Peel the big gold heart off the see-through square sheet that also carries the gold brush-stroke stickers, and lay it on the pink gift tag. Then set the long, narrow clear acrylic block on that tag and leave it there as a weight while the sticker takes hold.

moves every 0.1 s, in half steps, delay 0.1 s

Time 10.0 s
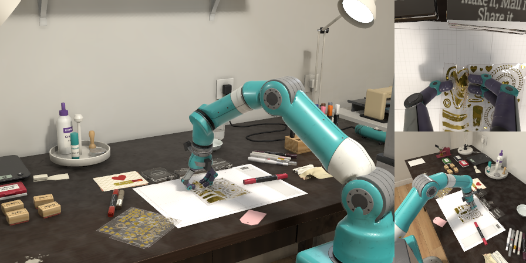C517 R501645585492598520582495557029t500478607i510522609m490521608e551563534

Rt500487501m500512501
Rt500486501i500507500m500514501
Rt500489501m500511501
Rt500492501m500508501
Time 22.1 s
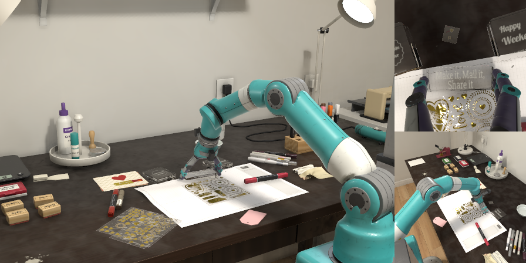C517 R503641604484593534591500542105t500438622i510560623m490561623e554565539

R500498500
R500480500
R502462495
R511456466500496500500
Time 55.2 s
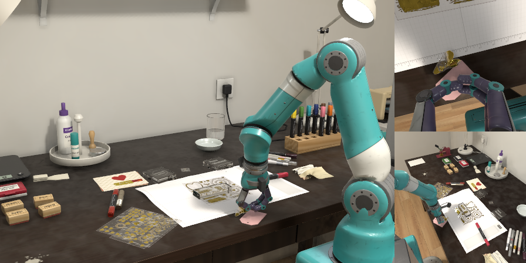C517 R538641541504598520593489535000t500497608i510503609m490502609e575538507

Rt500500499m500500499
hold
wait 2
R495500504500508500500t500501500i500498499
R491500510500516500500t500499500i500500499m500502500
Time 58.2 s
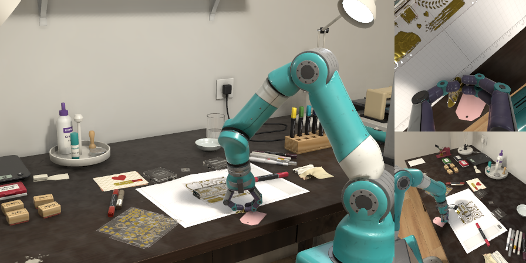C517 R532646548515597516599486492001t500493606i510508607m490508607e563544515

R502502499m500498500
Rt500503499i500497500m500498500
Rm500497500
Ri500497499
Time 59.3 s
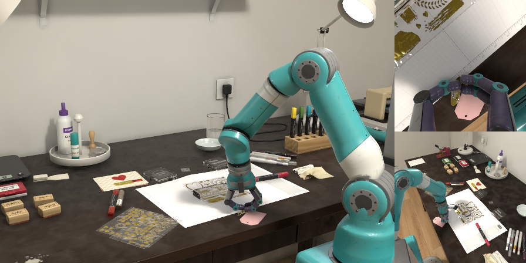C517 R533645548515597516599486492000t500494607i510507608m490506607e564544514

R506486493501492502500t500502499i500498500m500499500
R513488484499486503500t500501500i500499500m500500501
R518492478500480504500
R519498478500478506500
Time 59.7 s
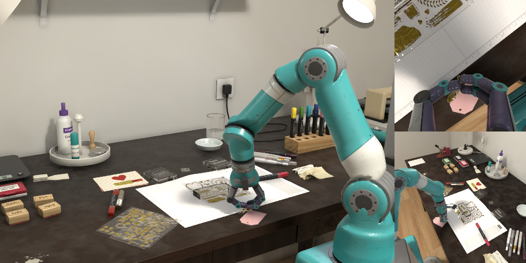C517 R535642545511598518599489503000t500494607i510507608m490506608e568541511

R519504478500478506500
R515510484499484503500m500499500
R507514491498492501500
R503510497500496500500t500499500i500501500m500501500
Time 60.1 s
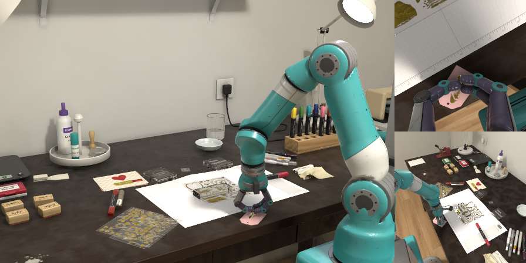C517 R538644542507598518599491513000t500494607i510507608m490506608e571539509

Rt500495501i500504501m500505501
Rt500492501i500506501m500507501
Rt500492501i500506501
Rt500495500m500504500
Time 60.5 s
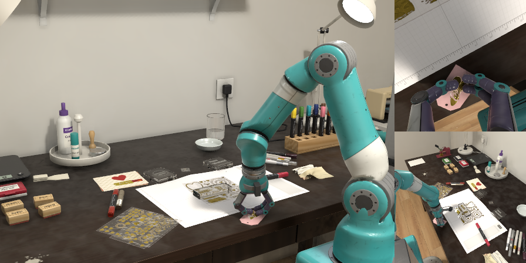C517 R538645542507598519599491514009t500488608i510512609m490512609e571539509

Ri500502500
hold
Rt500497500i500503500m500503500
Rt500496500i500504500m500504500
Rm500504500
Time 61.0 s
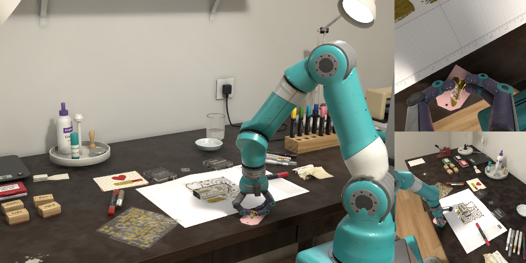C517 R538645542507598519599491514018t500483608i510516609m490516609e571539509

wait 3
Rt500497500i500503500m500503500
Ri500504500
Rt500497500i500503500m500503500
hold
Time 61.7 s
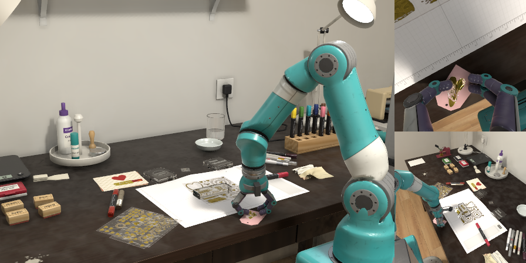C517 R538645542507598519599491514025t500480608i510520609m490520609e571539509

R500498500t500498501i500502500m500502500
hold
R500498500t500497500i500503500m500503500
R500494500
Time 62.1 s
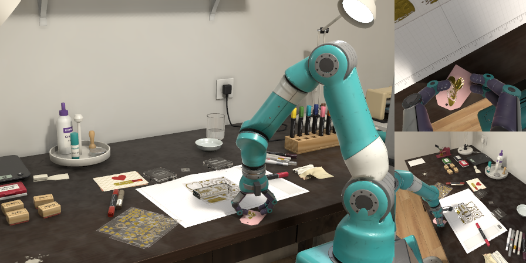C517 R538644542507598519599491514031t500477608i510522610m490522609e572539509

R500490500t500497500i500503500m500503500
R500480500t500494501i500506500m500506500
R500470500t500497500i500503500m500503500
R500462500t500492502i500510504m500510504
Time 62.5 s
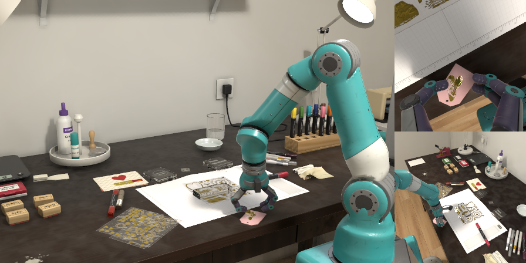C517 R538640542507598519599491514039t500472609i510527610m490527609e574538508

R500460500t500490506i500510507m500510507
R500472500t500491506i500508506
Rt500495504i500505503
hold
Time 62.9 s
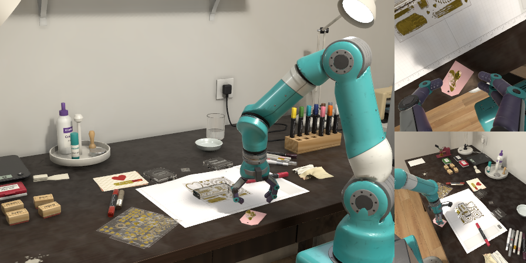C517 R538635542507598519599491514058t500463614i510536616m490536616e578537505

hold
Rt500498501i500503501m500503501
Rt500483503i500518503m500518503
Rt500462498i500539498m500539498
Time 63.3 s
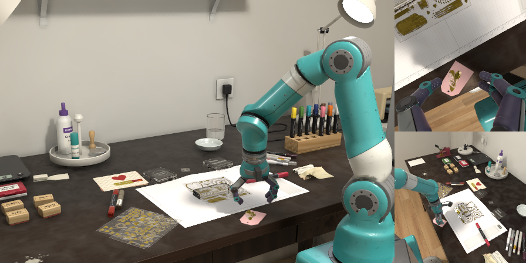C517 R538635542507598519599491514067t500459616i510541618m490541618e578537505

Rt500450487i500549487m500549487
Rt500461484i500541481m500541481
Rt500478486i500523484m500523484
Rt500490490
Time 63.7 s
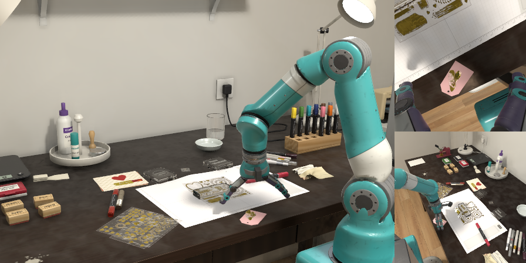C517 R538635542507598519599491514105t500410603i510592602m490592603e578537505

Rt500496495
hold
R496498506503498503500t500508507i500491508m500491508
R487494516508494505500t500510509i500487510m500487510
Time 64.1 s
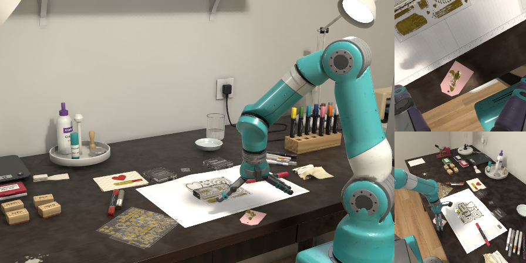C517 R538634543505598520599492515105t500413606i510590605m490589605e578537505

R473490531515488507500m500487510
R456486549521482511500i500493504m500488509
R449484558525480516500i500491506m500493505
R452486561528480517500i500495504m500495504
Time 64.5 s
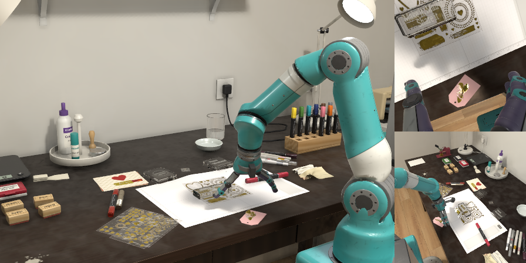C517 R530632552496594533597496524105t500420612i510579612m490577615e576537506

R455488557525478514500t500502500i500495503m500495503
R458492552516478509500t500508505i500495503
R463494550503480501500m500495502
R467496549487480494500t500502502m500498501
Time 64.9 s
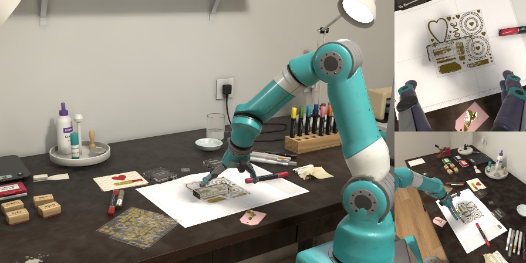C517 R520630565484591539592498540105t500425615i510572617m490571618e573539510

R467500549474480488500t500500501i500500501
R461506551470480488500t500508505i500493504m500493504
R466516545475482490500t500503502i500499500m500501500
R477528530485488493500i500500499
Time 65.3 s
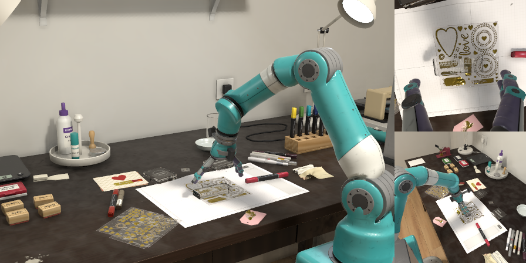C517 R514632573488597521586500551105t500429618i510569619m490568620e564546522

R489528515494494496500i500503498
hold
hold
R502500499501500502500
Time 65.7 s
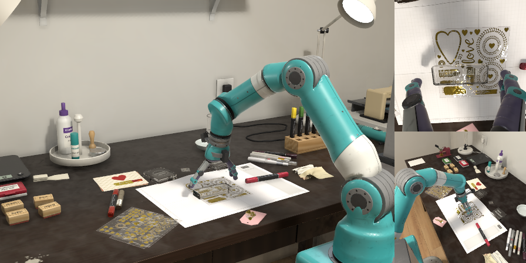C517 R512635575490598518585499553105t500428617i510572618m490572618e561549525

R500500500
hold
R500506500t500504502i500496502m500496502
R499520498
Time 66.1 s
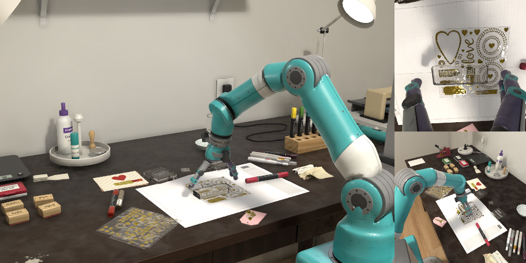C517 R512636575489598518585500553105t500428617i510571618m490571618e561549526

R497530499500502500500i500497502
R498530501t500502501i500501500
R500522500t500507503i500497501m500495502
Rt500499500i500501500m500500501
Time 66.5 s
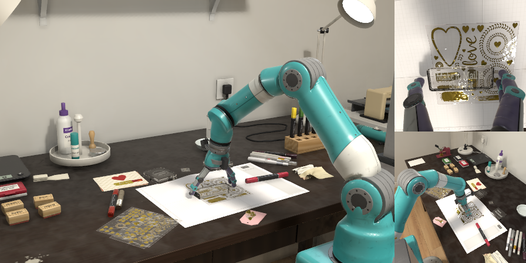C517 R512642575489598518585500552105t500434620i510568620m490567620e560551527

Rt500505502i500495502m500495502
R500500500t500497499i500500501m500501500
Rt500503502i500497502m500495502
Rt500502502i500498502m500497502
Rt500505502i500495503
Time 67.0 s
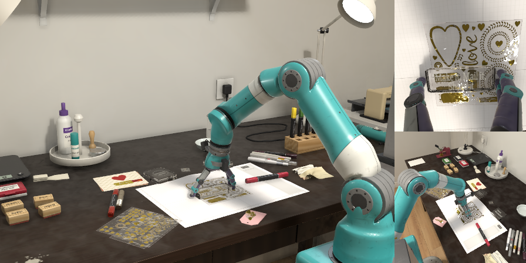C517 R512642575489598518585500552105t500435621i510566621m490564622e560551527

Rt500505501i500495502m500502499
Rt500499500i500494501
Rt500499500i500498501m500498501
Rt500507503i500494503m500492503
